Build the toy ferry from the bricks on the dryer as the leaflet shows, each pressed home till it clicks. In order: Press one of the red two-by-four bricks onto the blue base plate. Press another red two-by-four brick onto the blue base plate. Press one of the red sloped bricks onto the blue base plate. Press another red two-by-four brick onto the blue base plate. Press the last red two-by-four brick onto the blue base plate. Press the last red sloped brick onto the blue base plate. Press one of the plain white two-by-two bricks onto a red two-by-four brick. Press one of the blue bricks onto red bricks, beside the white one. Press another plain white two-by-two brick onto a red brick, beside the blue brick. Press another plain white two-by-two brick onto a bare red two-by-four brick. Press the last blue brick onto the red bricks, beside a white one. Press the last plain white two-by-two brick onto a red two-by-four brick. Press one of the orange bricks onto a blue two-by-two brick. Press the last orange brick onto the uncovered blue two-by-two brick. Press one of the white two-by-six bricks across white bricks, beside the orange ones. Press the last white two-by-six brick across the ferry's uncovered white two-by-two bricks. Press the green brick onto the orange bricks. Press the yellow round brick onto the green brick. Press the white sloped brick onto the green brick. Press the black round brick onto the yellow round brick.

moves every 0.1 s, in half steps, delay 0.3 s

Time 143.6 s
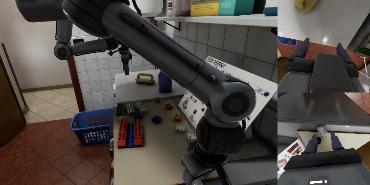C524 R534608338495593535407508464045e484496340 L472588534500600500518500402094e384542514

R499512502502500500500
R499524504
R498528509
R499526511
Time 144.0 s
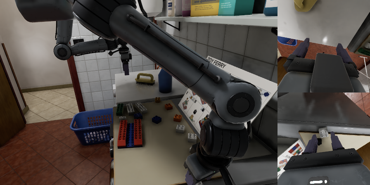C524 R535609338494594535408508463045e485497342 L472588534500600500518500402094e384542514

R498524509
R500520506
R499510504
hold
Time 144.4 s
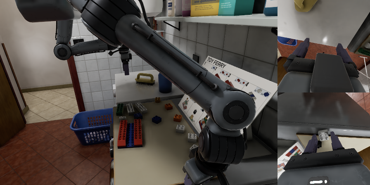C524 R534614339495593536408509463045e487501347 L472588534500600500518500402094e384542514

hold
R500500500500498500460
R500500500500498500460
R502500500500500500460
